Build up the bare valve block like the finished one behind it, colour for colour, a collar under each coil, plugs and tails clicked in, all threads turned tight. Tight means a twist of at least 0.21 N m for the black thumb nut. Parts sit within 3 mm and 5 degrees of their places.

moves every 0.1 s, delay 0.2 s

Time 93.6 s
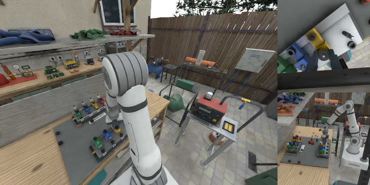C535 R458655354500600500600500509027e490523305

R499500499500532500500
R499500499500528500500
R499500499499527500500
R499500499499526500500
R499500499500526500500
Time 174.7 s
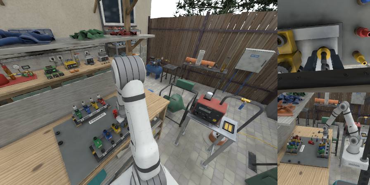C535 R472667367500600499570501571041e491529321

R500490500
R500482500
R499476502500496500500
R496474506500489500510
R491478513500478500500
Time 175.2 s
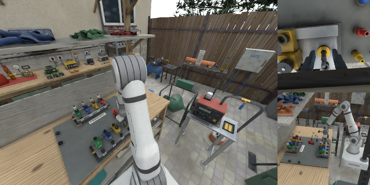C535 R472662367500600499570501572042e492527317

R486483518500467500500
R482489524500457500500
R480493527500451500500
R479498528500449500500
R479500529501448500500
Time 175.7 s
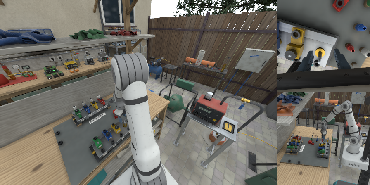C535 R466653374500600499531501595052e492527316

R479502529501447501500
R479504528500447501500
R479506528500448500500
R479508529501448500500
R479510529501448500500
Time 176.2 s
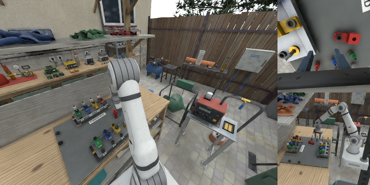C535 R455653389500600499441501581052e485533326

R480512528501448500500
R481515526501452500500
R483517522500458500500
R488516516500471501500
R493514509501483501500
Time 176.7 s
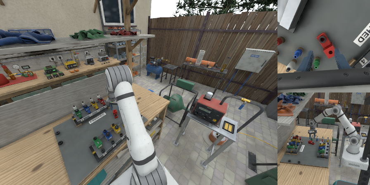C535 R445659404501600500400501503052e478544338

R498508504501493500500
hold
hold
hold
R500499499
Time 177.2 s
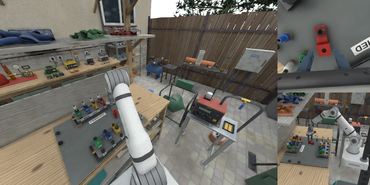C535 R441665409500600500404500473052e475549343

hold
hold
R500499499
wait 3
R500506500500499500500
R500512500500498501500
R500516500
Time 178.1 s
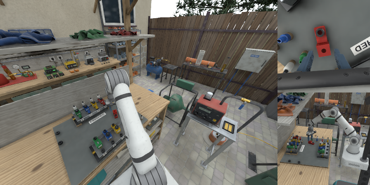C535 R441665408500600500404500473052e475549343

R500517501
R500515500
R500511500
R500506499
hold
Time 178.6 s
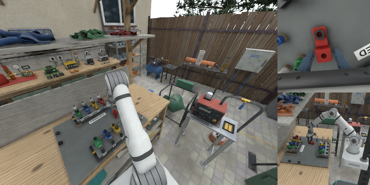C535 R441672409499600500404499472052e474553345

R500500500
hold
hold
hold
R500500500500500500473
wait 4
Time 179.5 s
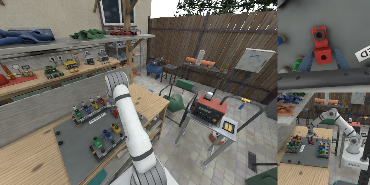C535 R441674409499600500404500472043e473553346

hold
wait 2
R500495499500501500500
R501487498500502500500
R505478494500511500500
R511472486500525500500
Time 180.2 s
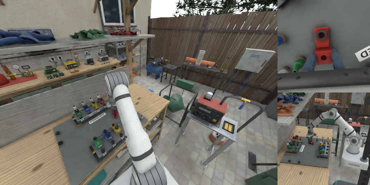C535 R441672408500600500404500473035e474552345

R516470479500539500500
R520471473499548500500
R521473471499553500500
R522476470499554500500
R522478470499554500500
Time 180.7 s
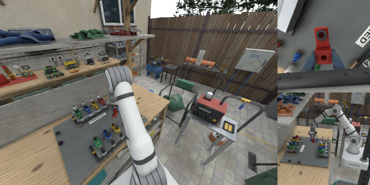C535 R448659399500600500405500532035e481539333

R522480471499555500500
R522481471499555500500
R522483470499554499500
R522484470499554499500
R522486471499554500500
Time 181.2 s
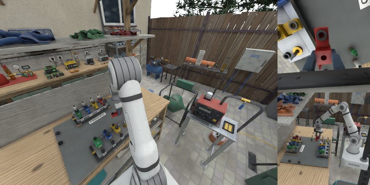C535 R460648383500600500474500597035e490528318

R520490473500551500500
R518495476500545500500
R513501482499534500500
R508505489499522500500
R504506495500512500500
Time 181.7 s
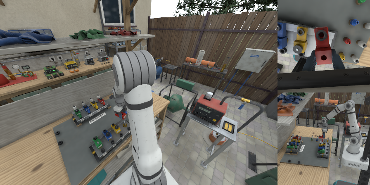C535 R470643369500600500558500581035e497522306

hold
hold
hold
R500500500
R500503499
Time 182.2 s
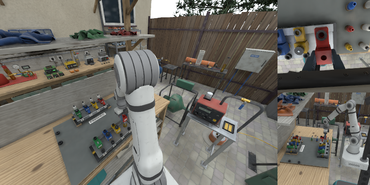C535 R471645367500600499570500572035e497522305

R501509499500501499500
R501516500
R500523500
R500525500
R500525500
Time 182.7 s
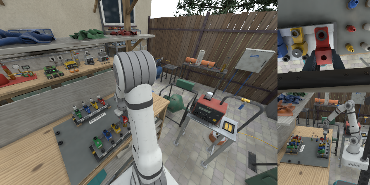C535 R471650367501600499571500571035e496523308

R500520500
R500514500
R500508500
hold
hold
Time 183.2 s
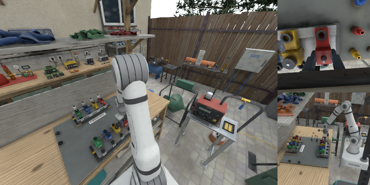C535 R471661367501600499571500571035e492527317

hold
R500499499500500500510
R500499499500500500509
hold
R501500500
R501495500
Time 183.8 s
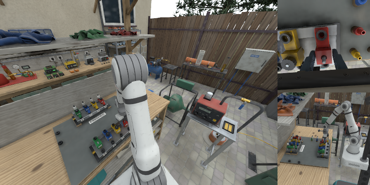C535 R471661367501600499571500571045e492527317

R500485500
R499477500
R499474500
R493477500
R483482499
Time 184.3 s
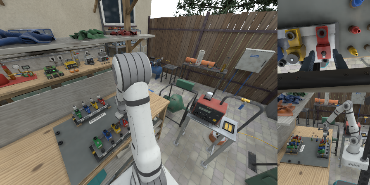C535 R471653367501600499571500571044e495524311

R469489496
R455493496
R447497495
R443500495
R443503494
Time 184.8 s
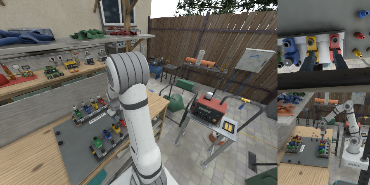C535 R454647366502600500570499571044e489525309

R443504494
R443505495
R443505495500499501500
R443506495
R443507494
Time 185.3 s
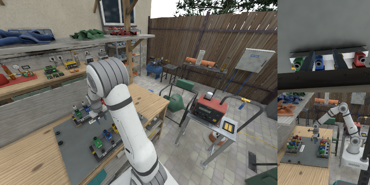C535 R427649363502600500570499571044e477529312

R443508494
R444508495500500501500
R444508495
R444509495
R444510494500500501500
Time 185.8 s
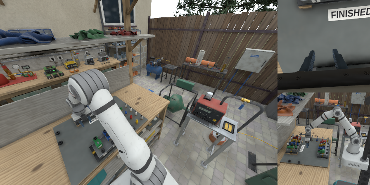C535 R397653361502600500570499571044e459539315

R444511495
R444511495
R444512495
R445512494
R445513495
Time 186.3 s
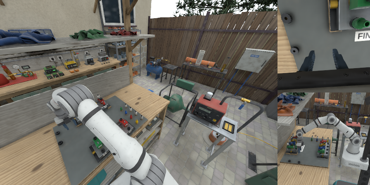C535 R365659358501600500570499571044e437559317

R448515495
R452517496
R462516497
R475514498
R487509499
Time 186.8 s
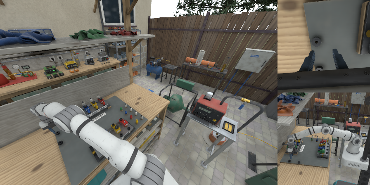C535 R340667356501600500570499572044e422588318

R495504500
R499500500
R501500500500500501500
hold
hold
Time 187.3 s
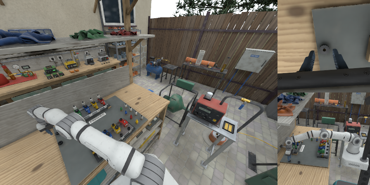C535 R336670355501600500570500572044e420595318

R500499500
hold
R500500500
R500507501
R500514502
R500517502
R499514501
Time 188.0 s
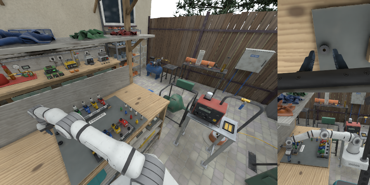C535 R336671356500600500570500572044e420594318

R500508500
hold
hold
hold
R500500500500500500473
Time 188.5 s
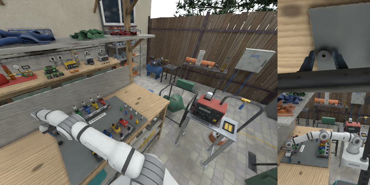C535 R336677356500600500570500571044e419598318

hold
hold
hold
hold
hold
R500496499500499500500
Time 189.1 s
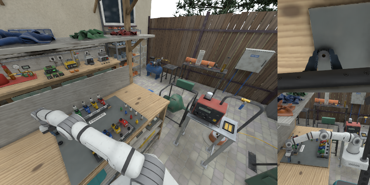C535 R336677356500600500570500571026e419598318

R501488499500498500500
R508481498500493500500
R519478495500483500500
R532477491500471500500
R543477487500461500500
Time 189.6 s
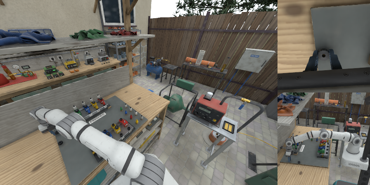C535 R338673356500600500567500575026e420593318

R550477485500455500500
R553479484500452499500
R554481484501451499500
R554483484501451499500
R554484484500451499500
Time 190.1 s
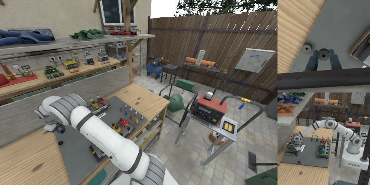C535 R362660348499600500495500600026e438555312

R554485484500450498500
R554486484500450499500
R554486483500450499500
R555487484500450499500
R555488484500449499500
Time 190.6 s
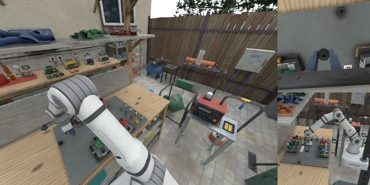C535 R390652340499600500419499559026e458536304

R555489484500449499500
R555490484500449499500
R553493485500451499500
R548497486500455499500
R538502489500464499500
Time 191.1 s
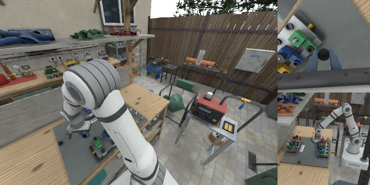C535 R418646331500600500404500472026e479524296

R524506493500476500500
R512506496500488500500
hold
R501501500500499499500
hold
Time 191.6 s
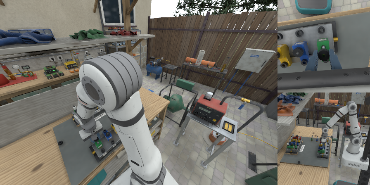C535 R432648327500600500426500432026e486521292

hold
hold
hold
hold
hold
R500504500
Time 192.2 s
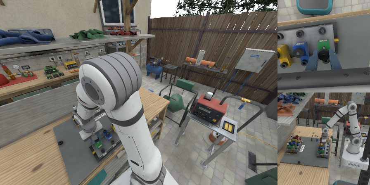C535 R433648327501600500427501432026e486521293

R500508500
R499511500
R499510500
R500509500
R500508500
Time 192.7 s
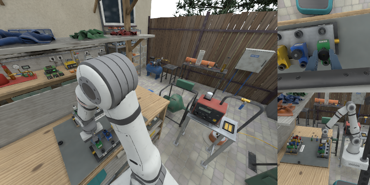C535 R433652327501600500427501432026e483522294

R500505500
hold
hold
R500501500500524501500
R500501500500549501500
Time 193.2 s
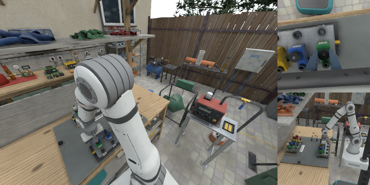C535 R432654327501600500427501432026e481523295

R500501500500562500500
R500501500500563500500
R499501500500563501500
R499501500500560501500
R499501500500547500500
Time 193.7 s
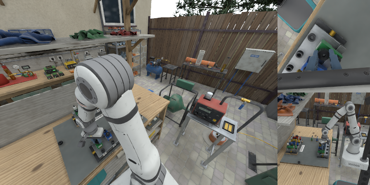C535 R432654327501600500403501524026e481523295

R499501500500532500500
R499501501500523501500
R499501501500521501500
R499501501500521500500
R499501501500524500500
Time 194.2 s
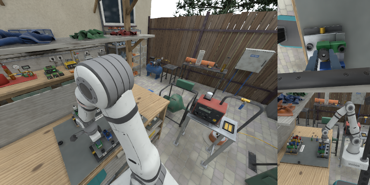C535 R433654327500600500434500575026e481523295

R498501501500538500500
R498501501500553501500
R499501501500561501500
R499501502501563500500
R499501502500563500500
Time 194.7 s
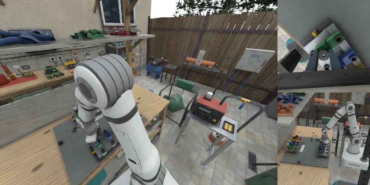C535 R432654327500600500502500600025e481523296

R499501502500563501500
R500501502501563500500
R500501502501563500500
R500501502501563501500
R500501502500563501500
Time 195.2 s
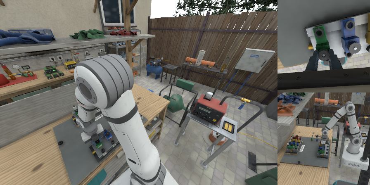C535 R433654327501600500591499542025e481523296

R500501502500563500500
R500501502501561500500
R500501502501547500500
R500501502500532500500
R500501502501523500500
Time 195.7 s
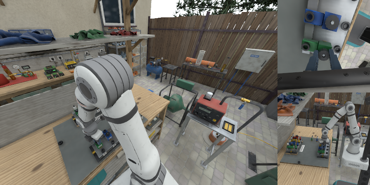C535 R432654327501600500585499448025e481523296

R500501502501521500500
R500501502500521501500
R501501501501524501500
R501501501501538500500
R501501501500553500500
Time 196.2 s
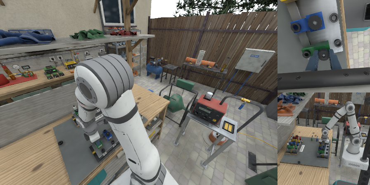C535 R433654327500600500557499418025e481523296

R500501501500561500500
R500501501500559500510
R500501501500538500500
R500501501500515500500
hold
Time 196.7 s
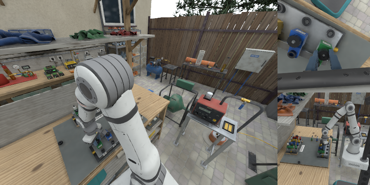C535 R433654327500600500467500406029e481523296

R500500500500496500500
R500500500501475500500
R500500500501453500500
R501499500500441500500
R501499500500438499500
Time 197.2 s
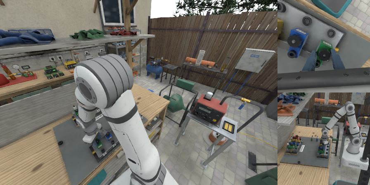C535 R432655327500600500498500400035e481523295

R500500500500437499500
R499500500500437500500
R500500500500438500500
R501499500500438500500
R500499500500437499500
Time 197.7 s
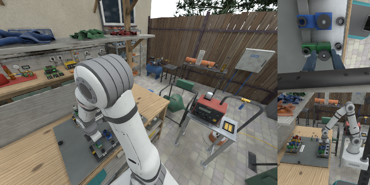C535 R433654327500600500589500454035e481523295

R500500500500437499500
R500500500500438500500
R500500500500438500500
R500499500500438500500
R500500500500437499500
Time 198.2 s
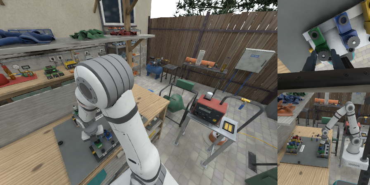C535 R433654327500600500580500560035e481523295

R500500500500437499500
R500500500500438500500
R500499500500438500500
R500499500500438500500
R500500500500437500500
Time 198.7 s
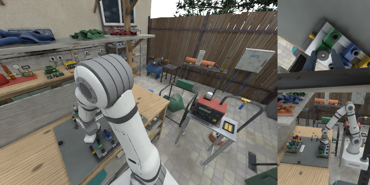C535 R433654327500600500492500600035e481523295

R500500500500437500500
R500500500500438500500
R500499500501438500500
R500499500501438500500
R500499500500437500500
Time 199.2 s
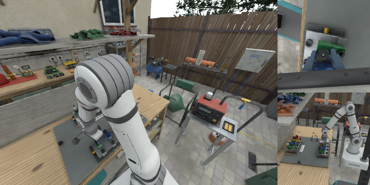C535 R433654327500600500403500525035e481523295

R500500500500437499500
R500500500500442500484
R500500500500463500500
R500500500500485500500
R500500500
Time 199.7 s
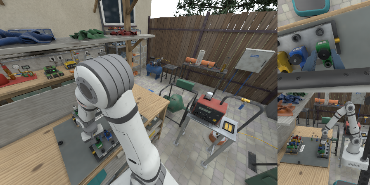C535 R433654327500600500424500436035e482523295

hold
hold
hold
R501500501500501500490
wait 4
R501500501500525500500
R501500501500550500500
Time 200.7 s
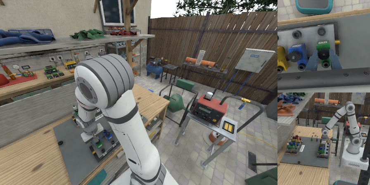C535 R432654327500600500427500431026e482523295

R500500500500562500500
R500500500500563500500
R500500500500563500500
R500500500500563501500
R499500500500563501500
